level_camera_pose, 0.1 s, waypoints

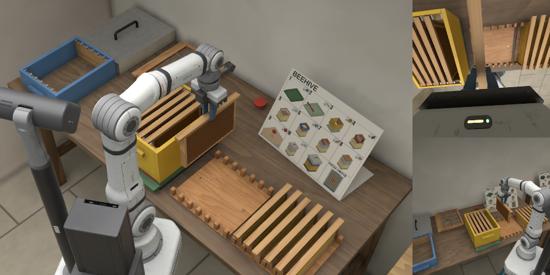R 10 1210 1229, 0 100 0, 72 -1 -69, 21. Base. Camera 1552, 0 73 68, 100 0 0
R503803557500600500572499431021 B500500500

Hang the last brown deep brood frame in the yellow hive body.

R485795576500600500572500430000
